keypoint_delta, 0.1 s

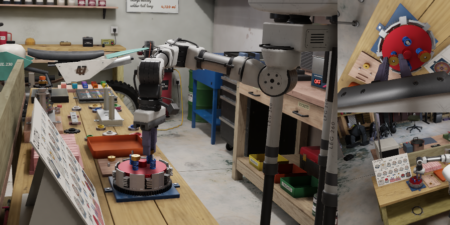R -46 402 1324, 0 100 0, -43 0 -90, 24. Base. Camera 511, 1 22 98, 100 -2 0

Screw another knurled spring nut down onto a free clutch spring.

R500500500490500478510500521 B500500500
